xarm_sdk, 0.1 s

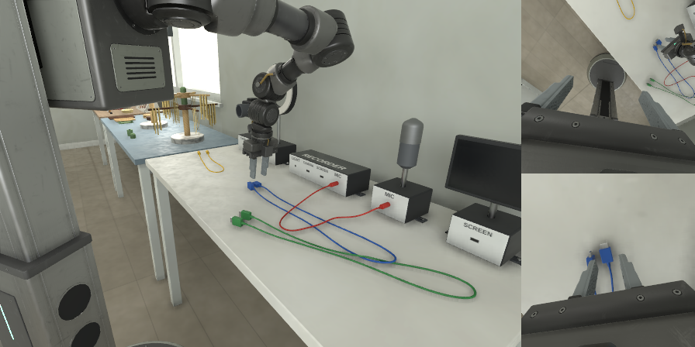R 492 -207 48, 7 12 -99, 87 -50 0, 36. L 380 74 483, 0 0 -100, 0 -100 0, 110. Base. Camera -382 -575 392, 87 36 -34, 38 -93 -1
right.set_servo_cartesian([491.8, -207.2, 48.3, -179.8, -8.2, 60.0])
right.set_gripper_position(279)
left.set_servo_cartesian([379.9, 73.7, 483.4, -180.0, 0.0, 0.0])
left.set_gripper_position(850)
base.move(0.0, 0.0, 0.0)

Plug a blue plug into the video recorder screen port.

right.set_servo_cartesian([492.7, -205.2, 33.7, -180.2, -7.9, 59.6])
right.set_gripper_position(232)
left.set_servo_cartesian([380.1, 73.6, 483.3, -180.0, 0.0, 0.0])
base.move(0.1, 0.0, 0.0)
